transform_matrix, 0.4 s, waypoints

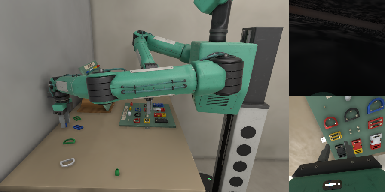R 349 3 83, -1 0 -100, -1 -100 0, 45. L 764 126 21, 1 0 -100, 14 -99 0, 40. Base. Camera 256 856 453, 13 -94 -33, -99 -15 2
right matrix: 1.000 -0.006 -0.006 0.349 -0.006 -1.000 0.000 0.003 -0.006 0.000 -1.000 0.083; gripper: 0.045
left matrix: 0.990 0.140 0.007 0.764 0.140 -0.990 0.003 0.126 0.008 -0.002 -1.000 0.021; gripper: 0.040
base: 0.000 0.000 0.000

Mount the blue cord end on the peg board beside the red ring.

right matrix: 1.000 -0.013 -0.004 0.349 -0.013 -1.000 0.003 0.003 -0.004 -0.003 -1.000 0.082
left matrix: 0.990 0.140 0.008 0.764 0.140 -0.990 0.002 0.125 0.009 -0.001 -1.000 0.014
